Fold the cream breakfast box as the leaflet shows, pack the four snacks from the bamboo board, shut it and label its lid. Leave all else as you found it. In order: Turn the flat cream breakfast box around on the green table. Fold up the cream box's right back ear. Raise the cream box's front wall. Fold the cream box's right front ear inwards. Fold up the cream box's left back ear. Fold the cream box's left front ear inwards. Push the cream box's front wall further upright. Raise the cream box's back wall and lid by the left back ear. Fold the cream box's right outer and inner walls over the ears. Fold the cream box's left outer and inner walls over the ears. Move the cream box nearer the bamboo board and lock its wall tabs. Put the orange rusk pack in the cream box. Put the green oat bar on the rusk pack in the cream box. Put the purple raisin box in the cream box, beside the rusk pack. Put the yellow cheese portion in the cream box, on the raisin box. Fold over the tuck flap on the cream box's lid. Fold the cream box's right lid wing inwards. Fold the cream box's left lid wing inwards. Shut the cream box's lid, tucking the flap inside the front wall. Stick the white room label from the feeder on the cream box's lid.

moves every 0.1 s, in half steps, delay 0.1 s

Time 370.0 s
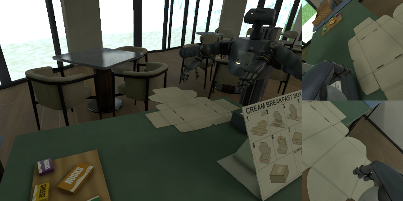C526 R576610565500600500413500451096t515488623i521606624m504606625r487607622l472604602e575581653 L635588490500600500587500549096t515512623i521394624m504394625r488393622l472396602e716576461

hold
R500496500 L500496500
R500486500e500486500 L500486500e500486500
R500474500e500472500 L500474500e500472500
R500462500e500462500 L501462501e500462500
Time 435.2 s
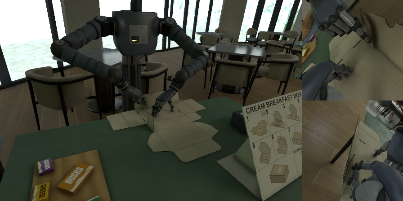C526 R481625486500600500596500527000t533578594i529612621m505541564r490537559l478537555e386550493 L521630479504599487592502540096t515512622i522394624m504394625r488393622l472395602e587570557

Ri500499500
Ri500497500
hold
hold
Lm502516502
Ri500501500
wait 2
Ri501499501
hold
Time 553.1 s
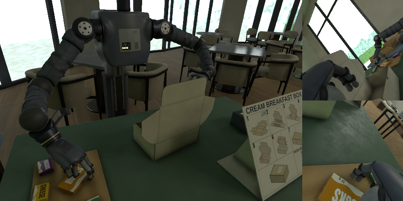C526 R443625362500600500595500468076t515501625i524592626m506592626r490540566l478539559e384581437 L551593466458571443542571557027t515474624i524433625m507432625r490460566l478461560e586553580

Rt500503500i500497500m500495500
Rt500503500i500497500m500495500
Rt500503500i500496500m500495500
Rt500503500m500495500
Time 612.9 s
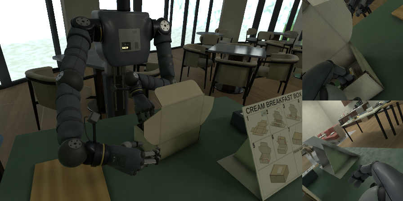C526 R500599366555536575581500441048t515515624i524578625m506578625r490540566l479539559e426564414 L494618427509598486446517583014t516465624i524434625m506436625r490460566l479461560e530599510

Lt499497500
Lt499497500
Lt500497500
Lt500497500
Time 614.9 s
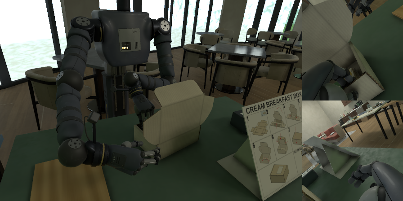C526 R500599366555536575581500441048t515515624i524578625m506578625r490540566l479539559e426564414 L495618426509598485445517582000t515452622i523440624m505441624r491460559l479460553e529599510

R506502500 L505520490507496505500e499496490
R514504503 L503526489514496509500e504492483
R525506507500498500500 L505530487523498514500t505471482i497514494r499499499l500499499e508486476
R534508510501496501500 L508536488529500517500e513482472
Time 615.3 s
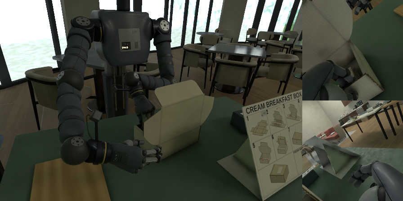C526 R503599368554537576581500442048t515515624i524578625m506578625r490540566l479539559e427564414 L495618425504600493443508581000t514453622i523441624m504441623r490459557l479459552e530597506

R533508513501496501500 L506538489529500517500e520482474
R526510517501496501500 L507540493525500515500t506470483m501514494r500498499e521484478
R510510523 L506540497e515492492
R494510529 L506540500511500503500
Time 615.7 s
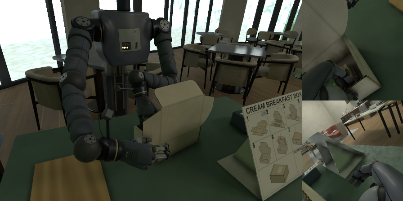C526 R508600373552537577583501444048t515516624i524578625m506578625r490540566l479539559e426568416 L495619424494600505443493582000t514454622i522442623m506443622r490457556l478458551e534592500

R483508535
R481506539t499499500
R488502543t500497500
R494500544t500494501
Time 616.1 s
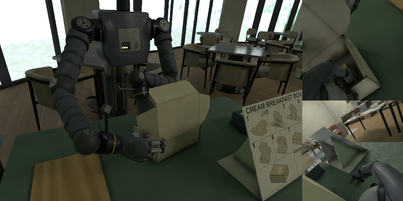C526 R504600382552537577583501444042t514521624i524578625m506578625r490540566l479539559e413575420 L495619424494600506443492582000t514455623i522443622m506444622r490457556l478458551e534592500

R496502528t501492501
Rt501491501
R503504497 L503538503
Rt501495500
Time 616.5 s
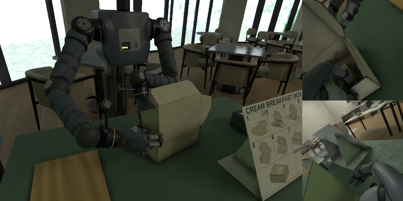C526 R503600386552537577583501444049t514514625i524578625m506578625r490540566l479539559e409576422 L495619423494600506443492582000t514455623i522443622m506444622r490457556l478458551e534592500

Rt502496500
Rt502497500
R504494502497500497500t502498500e492496497
R510474508490498492500t502499500
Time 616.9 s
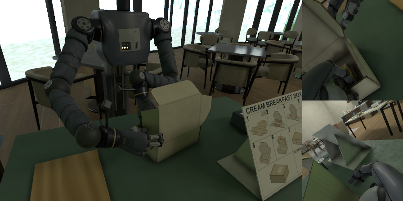C526 R504600386552537577583500444051t515512624i524578625m506578625r490540566l479539559e408576422 L495619423494600506443492582000t514455623i522444622m506444622r490457556l478458551e534592500

R514462509490500492500t502500500
R518460508t502501500
R521464502503506503500m500499500
R524468500510514508500t501507500i499497500m500497500r500500499
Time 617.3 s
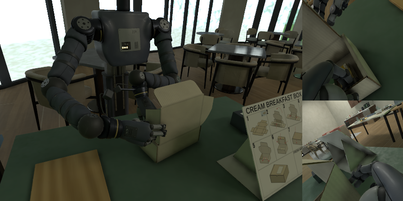C526 R507591388554539575582495443052t514512624i524578625m506578625r490540566l479539559e406575421 L495619423494600506443492582000t514455623i522443622m506444622r490457556l478458551e534592500

R520480498511514506500t501512499i499495500m500495499r500500497l500500498
R510492496t501514499i499494500m500495499l501500497
Rt501500500i500502500m500503500r500500501l500500501
Ri501504500l500500502
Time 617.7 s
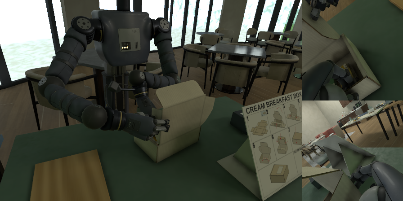C526 R509588389557537573579500438039t514520624i523575625m506574625r490540563l479539557e404574421 L495619423494600506443492582000t514455623i522443622m506444622r490457556l478458551e534592500

R503504494t501494501i501505500l500500502
Rt502496500i501502500
hold
Ri500499500
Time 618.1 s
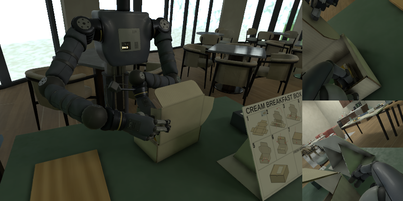C526 R509588389557537573579500438050t514514624i524579625m506578625r490540566l479539559e404574421 L495619423494600506443492582000t514455623i522443622m506444622r490457556l478458551e534592500

Rt501505500i500495500m500495500
R501504499
R503504500501502501500i500495500m500495500
R503504500501504501500t501505500i500495500m500495500
R506504500503506503500i500495500m500495500
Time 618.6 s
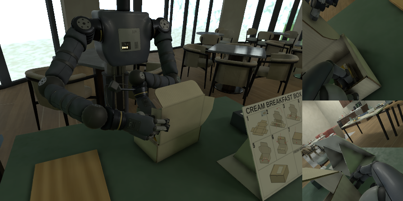C526 R509587389558537573578501438041t514517624i524574625m506573625r490540566l479539559e403574421 L495619423494600506443492582000t514455623i522443622m506444622r490457556l478458551e534592500

R507504502504508502500t501504500i499500500m500495500
R510504502504508502500t501505500m500501500
R513502502506508503500i500502500
R514502501506510503500t502506499i500496499m500497499
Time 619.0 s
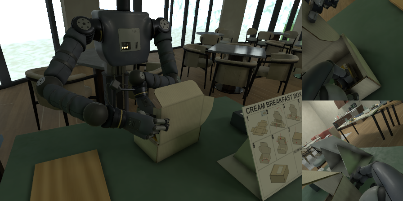C526 R511587390561536571575503434038t513519624i523573625m506571625r490540566l479539559e401574422 L495619423494600506443492582000t514455623i522443622m506444622r490457556l478458551e534592500

R513502499504510502500t502506499i500494499m500495499r500500499l500500499
R513504499503506500500t502506499m500495499r500501498l500501498
R513502499501504499500
R514502498501504499500t502506499m500497500r500501498
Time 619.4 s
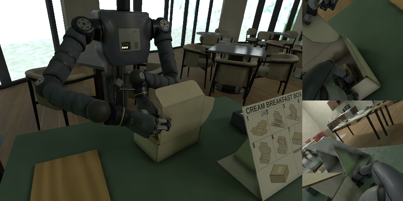C526 R513587391564535568571505430032t513522624i523569625m506568625r490540564l479539558e401574422 L495619423494600506443492582000t514455623i522443622m506444622r490457556l478458551e534592500

R513502496503504500500t502506499l500500499
R510502496503504500500i500498500
R510502496m500497500
R510504496501502501500i500498500
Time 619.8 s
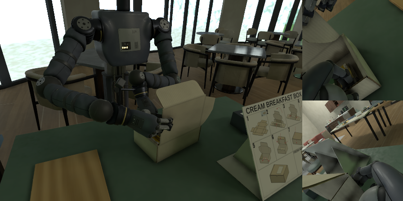C526 R515587391567535566569506428027t513525623i523567625m506567625r490541563l478540557e401574422 L495619423494600506443492582000t514455623i522443622m506444622r490457556l478458551e534592500

R512504495t502505500i500498500
R510502493501502501500t502506499i500497499m500497499r500500499l501500499
R510502493501502501500t502507499i500496499m500496499
R509502495t502507499i500496500m500495499
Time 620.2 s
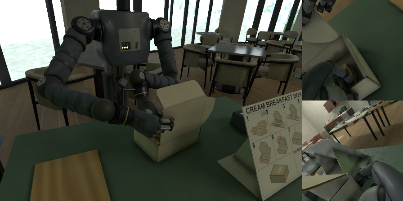C526 R516587391567535566568507427022t513528623i523565624m506564624r490541562l479540556e402574422 L495619423494600506443492582000t514455623i522443622m506444622r490457556l478458551e534592500

R509502495501500501500t502508499r499500499l500500499
R506504495503500503500t502509498i499496499m500496499r499500498
R506504495t502510498i499495499m500495499l500501499
Rt502510498i499494499m500494499l500501499
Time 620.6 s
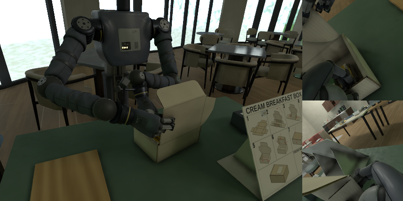C526 R517587390567535566568508427014t514532623i523561624m506561624r490541561l479540555e403573421 L495619423494600506443492582000t514455623i522443622m506444622r490457556l478458551e534592500

Rt502510498i500494499m500494499r500501498l500501498
Rt501510497i500494498m500493498
Rt501511497i499494499m500493498r500501498l500501498
Rt501511496i499494498m499493497r500501498l500500498
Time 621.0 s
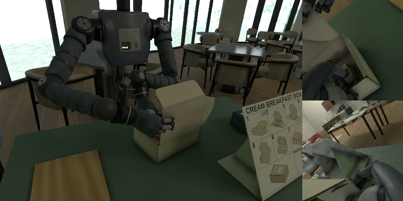C526 R518587390567535566568508427004t514537622i523556623m506556623r490542559l478541553e403573421 L495619423494600506443492582000t514455623i522443622m506444622r490457556l478458551e534592500

Rt501512496m499493498r500501498
Rt501513495i499494498r500501498l500500499
R502506493m500493498
R502506490t501514495i499494498m500492497
Ri499493498
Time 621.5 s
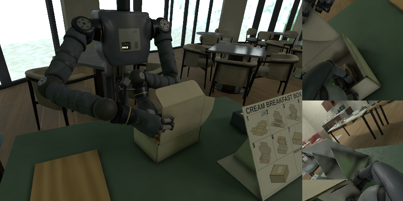C526 R518587390567535566568508427004t514537623i523555624m506555624r490543556l478541551e403574421 L495619423494600506443492582000t514455623i522443622m506443622r490457556l478458551e534592500

hold
hold
L502504496500500500500
hold
hold
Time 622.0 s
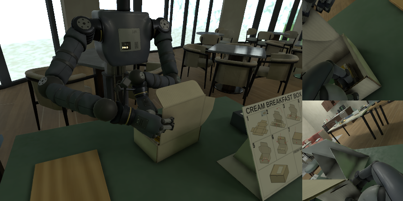C526 R518587390567535566568508427003t515536623i523555624m506555624r490543556l478541551e403574421 L495618423494600506443492582000t515455623i522443623m506443623r490457556l478458551e534592500

hold
hold
Rt499515495m499492497l501500499 L500500500500500500500
hold
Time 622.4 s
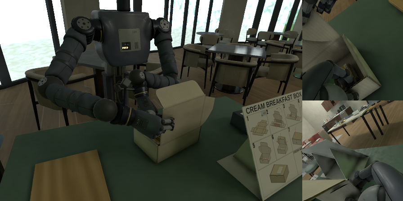C526 R518587389567535566568508427003t515536623i523555624m506555624r490543556l478541551e403573421 L495618423494600505443492582000t515455623i522442623m506443623r490457556l478458551e534592500

hold
hold
R494506500499500499500t500510497i500495499m500495498 Lt503479489i499509497m499509496
R490506498497498497500t500502499i500499499m500499499 Lt501495498i500502499m500502499
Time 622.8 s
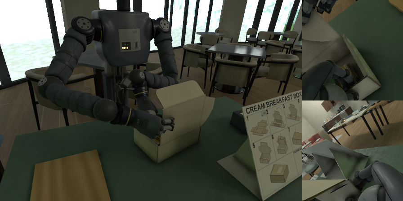C526 R518587389567535566568507427004t514536623i523555625m506555625r490543556l478541551e403574421 L495618423494600505443492582000t515455623i522442623m506443623r490457556l478458551e534592500

R486506497496496498500t500499500i500501500m500501500 Lt500501500i500499500m500499500
R486506497497494500500t500498500i500503500m500502500 Lt500502500i500498500m500498500
R485506498499494499500t499497500i500504500m500503500 Lt500503500i500496500m500497500
R485504498499494499500t500496500i500505500m500506500r500500501l500500501 L500504500t500507500i500494501m500494501r500501501l500500501
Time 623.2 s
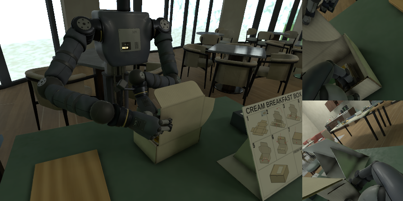C526 R515588389565535567570505429012t515532624i524559625m506559625r490543556l478541551e403574422 L495618423494600505443492582003t515458623i522440623m506440623r490457556l478458551e534592500

R483504496497492500500t500486500i501515500m500516499r500497503l500499501 L501520504503500500500t500521501i500484502m500485502r500502504e504500502
R483500494499492499500t500485500i500516500m500517499r500498506l500499504 L502530509507498499500t500524501i501480502m500481502r500501503l501502505e510498502
R481500491499492499500t500486500m500511500r500499504l501497505 L503512506503498497500t500519501i501486501m500487501r500501506l500501504e515490492
R478502488496490498500i499503500m500502500r500500503l501499506 L501492504t500510500i501495500m500495500r500501508e513490491
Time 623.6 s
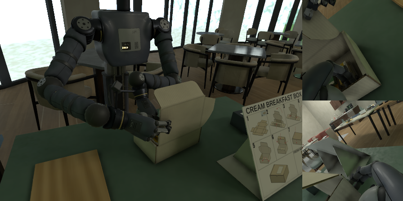C526 R511588388562536570574504433043t514517624i524575625m506576625r490541561l478540554e402574422 L495620424495600507442491581044t515480624i523421625m506422625r490459558l478460555e535591499

R471502483494490497500t501501500r500500502 L501468501496500498500i500501500r500500507l501502503e513486485
R464500481490490495500t500506500i500498500m500498500r500500502l500501503 L499446499492500497500i500502500r500500505l501502503e522474474
R458498481487488495500r500500502l500500502 L504438504490502495500i500501500l501501503e526472479
R455500484486488497500r500500502 L515440511490504495500r500501501e531480493
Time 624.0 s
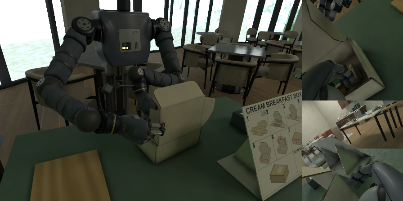C526 R502588383556540573580496440039t515520624i523574625m506574625r490541564l478539559e402573421 L496609424498600502443498582047t515484624i523422625m506422625r490459567l479461559e540587495

R457500491482488501500t500501500r500500502 L534450523489512497500
R459502502476486506500 L554458535486518499500
R463498512471486510500 L573466547484524501500
R464500522471486513500r500499501 L587474556484528501500
